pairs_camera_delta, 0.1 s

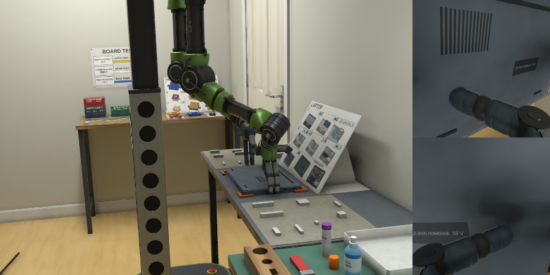R 219 153 1647, 2 94 34, 17 33 -93, 44, tips 0 17 128, 12 78 145, -12 78 145. L 187 80 1819, 14 90 -40, 11 -42 -90, 45, tips 0 -17 128, 12 -79 145, -12 -79 145. Base. Camera 1327, -4 -98 -20

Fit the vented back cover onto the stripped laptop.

R: position x=+0 y=+0 z=+0 grip=+1 thumb thumb_x=+0 thumb_y=+0 thumb_z=+1 index index_x=+0 index_y=+0 index_z=+0 middle middle_x=+0 middle_y=+0 middle_z=+0 | L: position x=+1 y=+0 z=-4 grip=-2 thumb thumb_x=+0 thumb_y=+1 thumb_z=+0 index index_x=+0 index_y=+1 index_z=+1 middle middle_x=+0 middle_y=+1 middle_z=+1 | base forward=+0 left=+0 turn_left=+0.0
